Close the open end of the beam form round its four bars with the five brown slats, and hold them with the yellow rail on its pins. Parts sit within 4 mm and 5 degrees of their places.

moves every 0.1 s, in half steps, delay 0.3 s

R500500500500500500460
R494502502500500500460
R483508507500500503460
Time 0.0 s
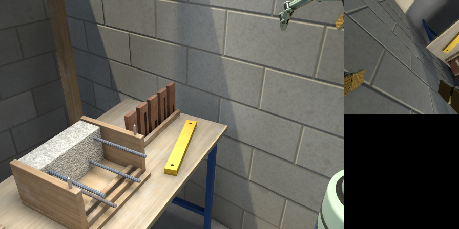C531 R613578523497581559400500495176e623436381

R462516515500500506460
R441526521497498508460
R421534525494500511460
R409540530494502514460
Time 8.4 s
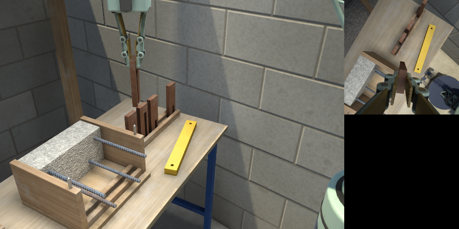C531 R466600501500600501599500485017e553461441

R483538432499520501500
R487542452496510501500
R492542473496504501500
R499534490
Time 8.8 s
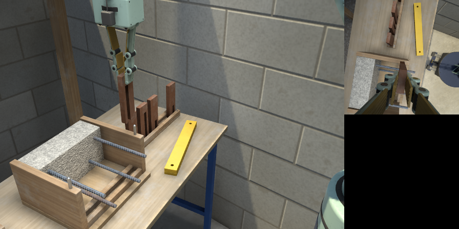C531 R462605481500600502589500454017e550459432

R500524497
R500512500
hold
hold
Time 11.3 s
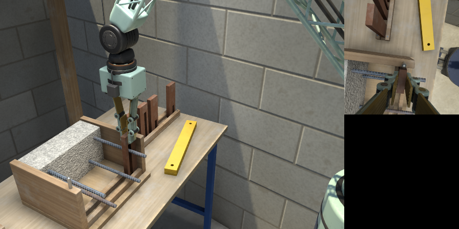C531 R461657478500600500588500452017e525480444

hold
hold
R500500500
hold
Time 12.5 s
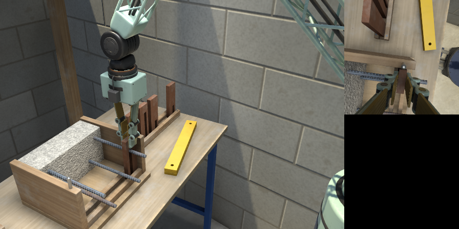C531 R462661478500600500588500452022e523481445

R500496500500500500523
R499484501
R499464501
R500436503
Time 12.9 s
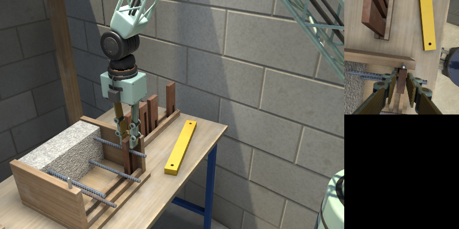C531 R462661478500600500588500452030e523481445

R503420513503500503500
R509422535508500512500
R514438557512500519500
R518460578517500525500
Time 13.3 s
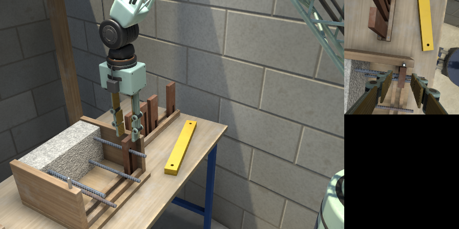C531 R461651479499600500588501452050e528477443

R519482588520500528500
R520494589521500527500
R522500591523502523500
R523504598520502517500
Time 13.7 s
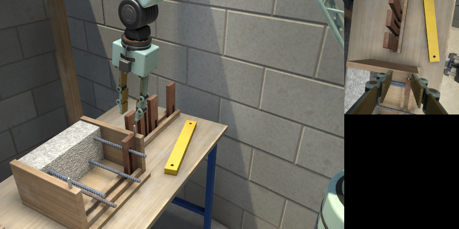C531 R464639493484598510586519453050e542467442

R524504602516502509500
R524506599511502503500
R522508585508502501500
R520510571507502499500
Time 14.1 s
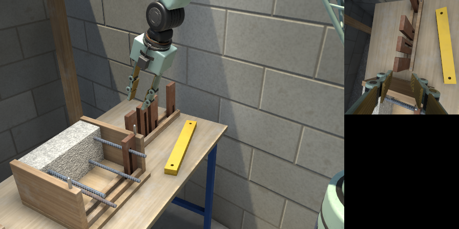C531 R469639513469592523581538457050e549465448

R515510553
R509508535504500499500
R507510520
hold
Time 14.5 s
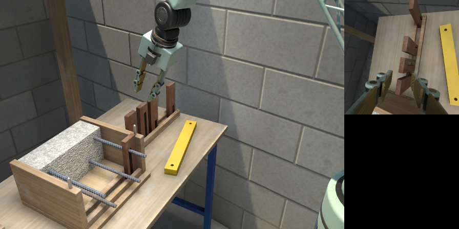C531 R473640530469591528581541458050e551468457

R504500504501502499500
hold
R500500500
hold
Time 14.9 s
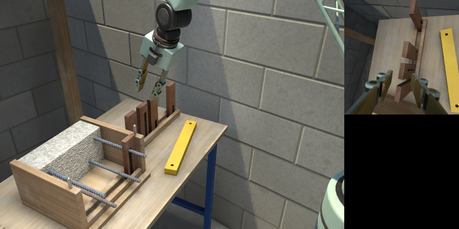C531 R474641533469591529581541458050e551470460

R497504503
R490510509497500497500
R482518519491500490500
R477524523483500481500
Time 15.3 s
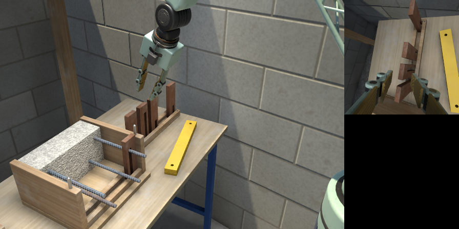C531 R474641534470591529581541458050e551470460

R479532521476500476500
R481536517475500474500
R484540515476500476500
R490546509477500477500
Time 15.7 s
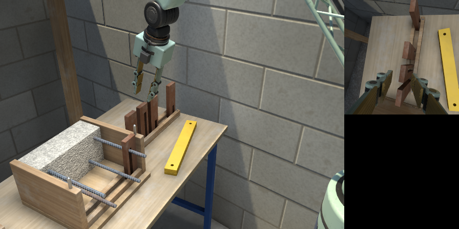C531 R471645537477595522584531455050e546475464

R496550504484500482500
R499548501492500491500
R500540497499500499460
R500528500501500501460
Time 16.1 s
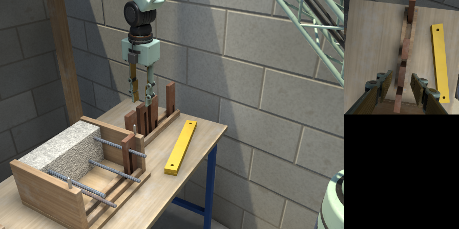C531 R467655540498600502588503452050e535491476

R500516500501500501460
R500506500
R500502500501500501461
R500500500
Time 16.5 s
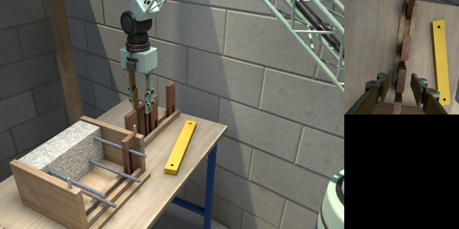C531 R467663540501600499588499452045e530499480

hold
hold
hold
hold
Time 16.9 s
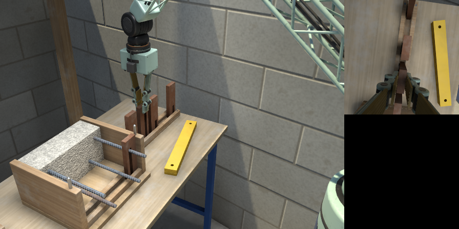C531 R467663540500600500588500452017e530499480

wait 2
R500488500
R500472500
R500454500
R500442500
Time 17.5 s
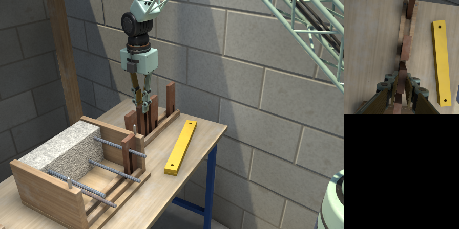C531 R467663540500600500588500452017e530498480

R500424500
R500412500
R500402500
R499398499
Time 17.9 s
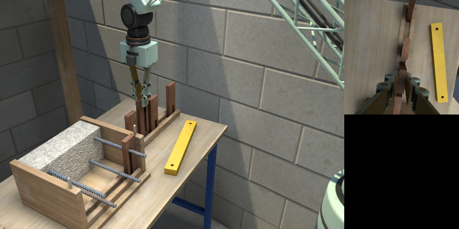C531 R467656540500600500588501452017e533493477

R498394491
R494396484
R489404467
R485416450
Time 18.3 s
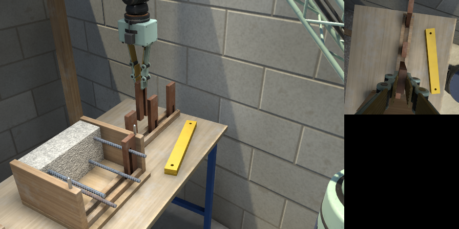C531 R467633540499600501588501452017e539484471

R477442429
R474470413
R470490403
R471500398
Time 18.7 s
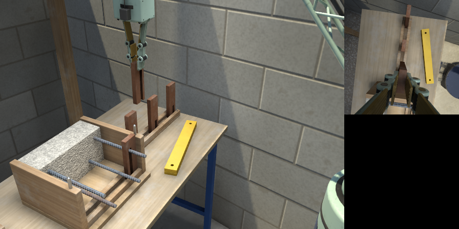C531 R465614535499600501588501452017e544475461

R471502398
R471504398
R471504398
R471502398
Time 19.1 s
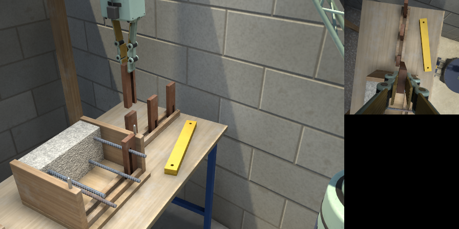C531 R459608512500600502588501452017e543469449

R469504399
R469504396
R469504396
R471502398
